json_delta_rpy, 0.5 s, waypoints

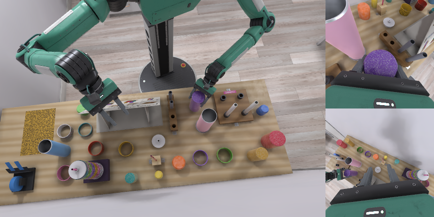R 574 -404 1361, 54 20 -82, 34 -94 0, 43. L 496 -24 920, 29 -60 -75, -89 -46 2, 72. Base. Camera 811 -320 1975, -31 9 -95, 40 92 -4

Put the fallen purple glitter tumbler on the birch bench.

{"right": {"position": {"x": -0.1, "y": -0.1, "z": 0.0}, "grip": 0.40}, "left": {"position": {"x": -0.1, "y": -0.2, "z": -8.3}, "grip": 0.59}, "base": {"forward": -0.1, "left": -0.1, "turn_left": 0.0}}
